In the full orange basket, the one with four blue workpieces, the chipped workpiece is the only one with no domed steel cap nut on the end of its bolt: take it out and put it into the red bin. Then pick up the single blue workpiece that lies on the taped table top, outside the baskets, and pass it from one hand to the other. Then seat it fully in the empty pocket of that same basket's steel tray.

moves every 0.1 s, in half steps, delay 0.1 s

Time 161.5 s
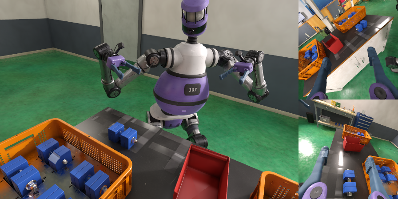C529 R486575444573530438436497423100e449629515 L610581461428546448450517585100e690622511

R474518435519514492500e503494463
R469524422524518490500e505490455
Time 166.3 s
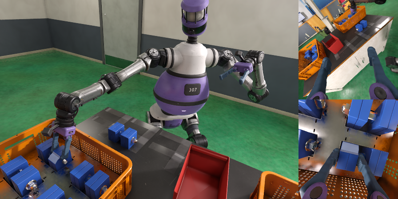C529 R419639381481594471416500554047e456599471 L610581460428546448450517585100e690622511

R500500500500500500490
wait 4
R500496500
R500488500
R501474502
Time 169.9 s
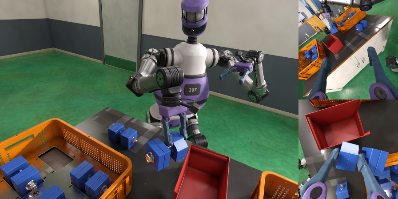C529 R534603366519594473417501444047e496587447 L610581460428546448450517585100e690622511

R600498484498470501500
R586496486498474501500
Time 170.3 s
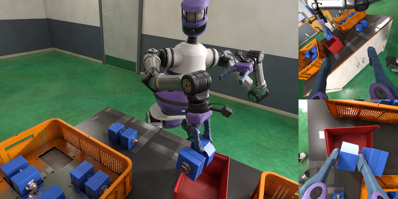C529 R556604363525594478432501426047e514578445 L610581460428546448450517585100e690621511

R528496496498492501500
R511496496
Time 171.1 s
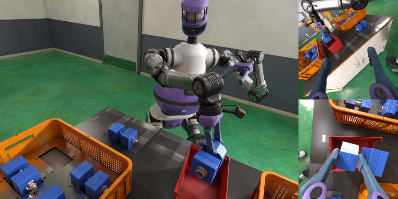C529 R564604362527594479438501422047e523573446 L610581460428546448450517585100e690622511

R498514501
R498530501496500501500
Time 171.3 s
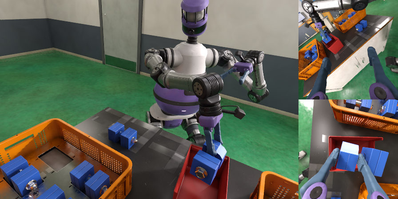C529 R564605362527594479438500422047e523573446 L610581460428546448450517585100e690622511

R500544500
R500562500
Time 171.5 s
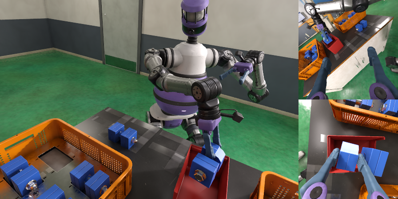C529 R564610362526594478438499422047e521577446 L610581460428546448450517585100e690622511

R498574501
R498578501
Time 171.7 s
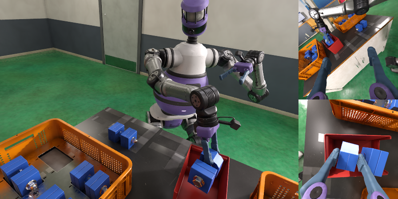C529 R564617362526594478438499422047e519582446 L610581460428546448450517585100e690622511

R500576500e500548506
R502566499
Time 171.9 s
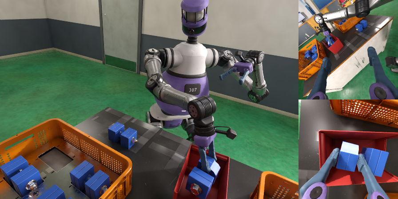C529 R563627362527594478438499422047e518588446 L610581460428546448450517585100e690622511

R501556502
R500538500
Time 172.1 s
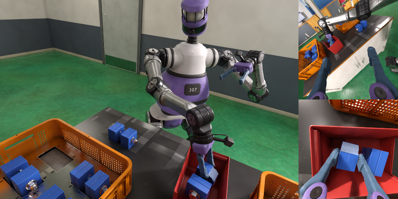C529 R564634362527594478438500422047e519592447 L610581460428546448450517585100e690621511

R500526500
R500512500
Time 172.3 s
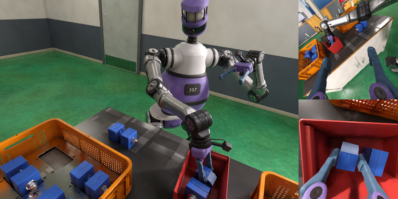C529 R564638362527594478438500422047e519594447 L610581460428546448450517585100e690621511

R500508500500500500515
hold
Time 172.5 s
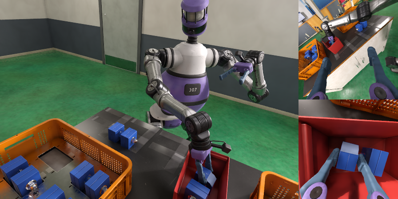C529 R564640362527594478438500422047e519595448 L610581460428546448450517585100e690621511

hold
hold
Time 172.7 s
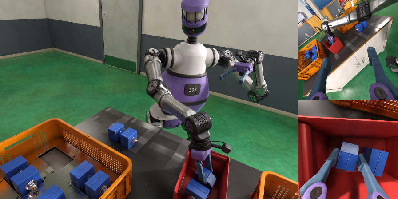C529 R564640362527594478438500422062e519595448 L610581460428546448450517585100e690621511

hold
R498502501
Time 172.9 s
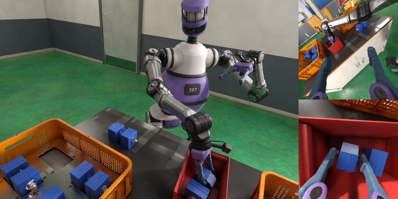C529 R564640362527594478438499422062e519595448 L610581460428546448450517585100e690621511

hold
hold
hold
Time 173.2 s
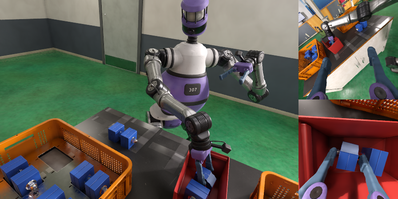C529 R564640362527594478438499422062e519595448 L610581460428546448450517585100e690622511

R498494501
R495484504
R494468506
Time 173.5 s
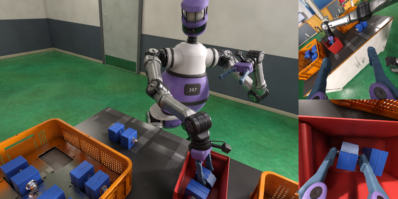C529 R563640362527594478438499422062e519595448 L610581460428546448450517585100e690622511

R494452506
R492434507500502500500
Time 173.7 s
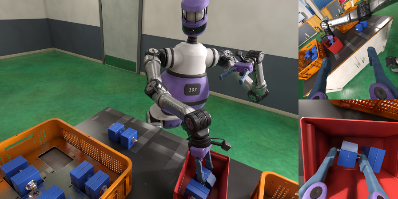C529 R563636362527594478438499422062e517595448 L610581460428546448450517585100e690622511

R488422510500504500500
R479424515500508500500
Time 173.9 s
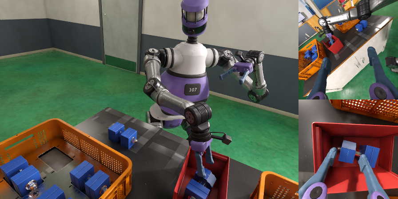C529 R561627363527594478437499422062e513592447 L610581460428546448450517585100e690622511

R470436520500512500500
R458454528500520500500
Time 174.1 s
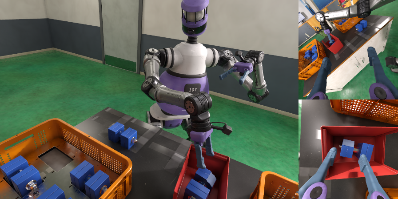C529 R559619365526594476434499425062e509591447 L610581460428546448450517585100e690622511

R447470533502526499500e447528510
R437486540502532499500
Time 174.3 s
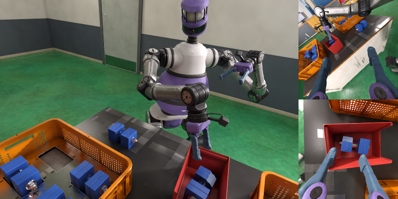C529 R555615368524594474430499429062e506592447 L610581460427546448450517585100e690622511

R430496545502536499538
R427502548502538499500
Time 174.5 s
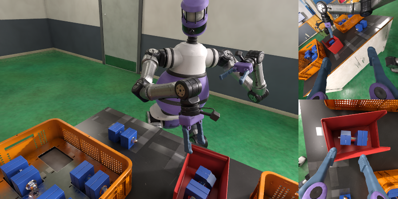C529 R548613372521594472422499438062e499597449 L610581460428546448450517585100e690622511

R426502546502538499500e429524528
R426502546503538501500e427510529
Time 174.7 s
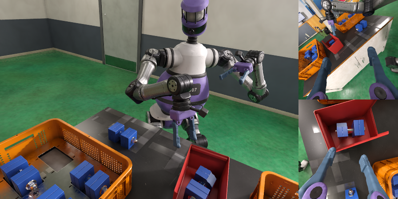C529 R538613379516594468412499453089e487602453 L610581460427546448450517585100e690622511

R427502548503536501500e423496530
R427502548502538499500e423492534
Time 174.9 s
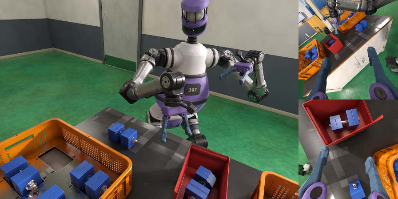C529 R530613384511594467406499466100e478602457 L610581460427546448450517585100e690622511

R427500548502538499500e422484539
R429500547502536499500e428482539
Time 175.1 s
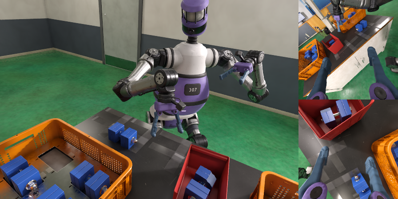C529 R524613388508594465403499477100e474601459 L610581460427546448450517585100e690622511

R427500548502538499500e429476543
R427502548502538499500e436478545
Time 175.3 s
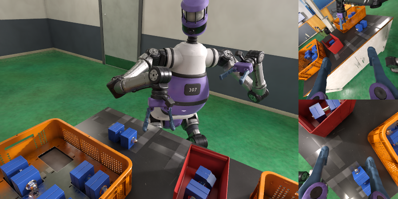C529 R516612393503593465400500490100e466599463 L610581461428546448450517585100e690622511

R427500548502538499500
R427502548502536499500
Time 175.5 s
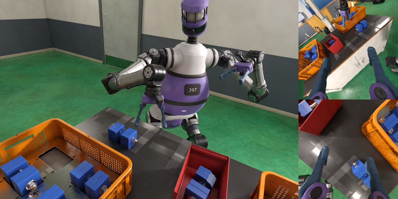C529 R508612398498594465400500505100e458597468 L610581460428546448450517585100e690622511

R427504548502536499500
R427510550502532499500
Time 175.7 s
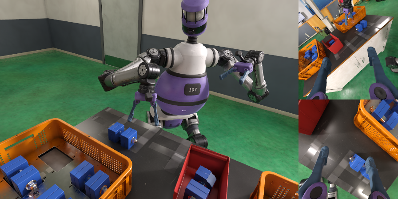C529 R500613404493594466402500519100e452595474 L610581460428546448450517585100e690622511

R427516550503528501500
R429524547503524501500
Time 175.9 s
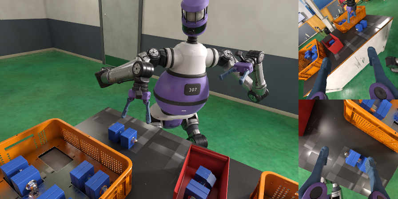C529 R492614409489594467405501532100e446594481 L610581460427546448450517585100e690622511

R429532547500520500500
R429536547500516500500
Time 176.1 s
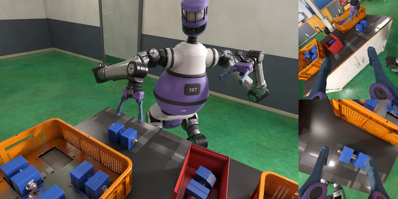C529 R484616415486594469409500541100e441590488 L610581460427546448450517585100e690622511

R433538546502512499500
R445534538502510499500
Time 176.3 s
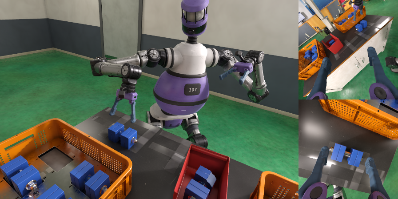C529 R474621421484594469412500548100e433578503 L610581461428546448450517585100e690622511

R455526531500508500500
R469518522500506500500
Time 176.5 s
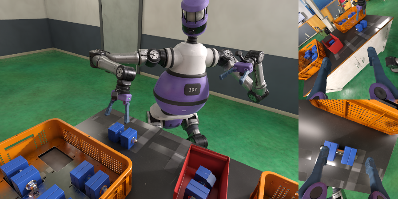C529 R468625425482594470414500551100e432571509 L610581460428546448450517585100e690622511

R481512514
R490506507
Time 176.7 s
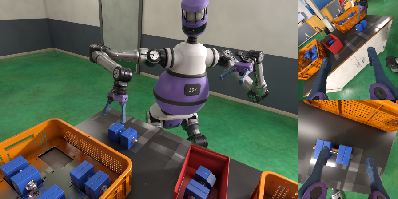C529 R465627427482594471415500552100e431568511 L610581461428546448450517585100e690621511

hold
R500500500
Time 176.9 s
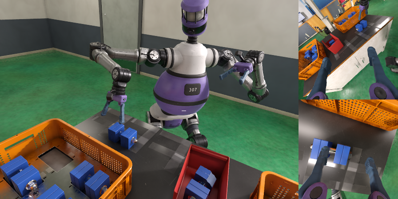C529 R464627428482594471415500552100e431567511 L610581460428546448450517585100e690621511

hold
hold
R499506496
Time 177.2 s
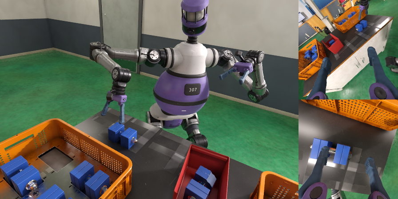C529 R464627428482594471415500552100e431568511 L610581460428546448450517585100e690621511

R496514495
R496526493
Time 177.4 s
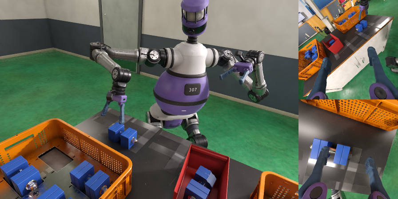C529 R464628428482594471415500552100e431568511 L610581461428546448450517585100e690621511

R495534489
R491544486
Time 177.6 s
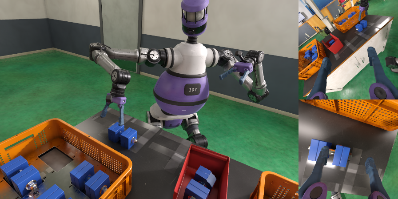C529 R464630427482594471415500552100e432569510 L610581461428546448450517585100e690621511

R491550484
R495552485500498500500
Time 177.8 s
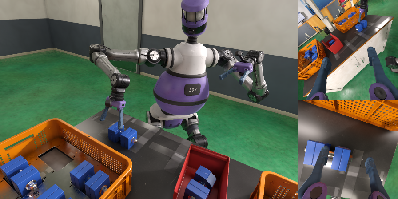C529 R463635425482594471415500552100e432571509 L610581460428546448450517585100e690621511

R501546483500496500500
R509536482500490500500
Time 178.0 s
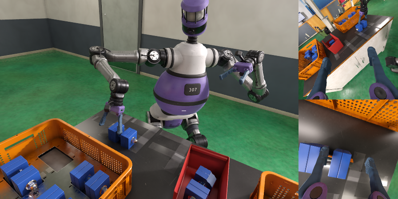C529 R462641423482594471415500552100e432573507 L610581460428546448450517585100e691621511

R517528480500484500500
R529518478498478501500
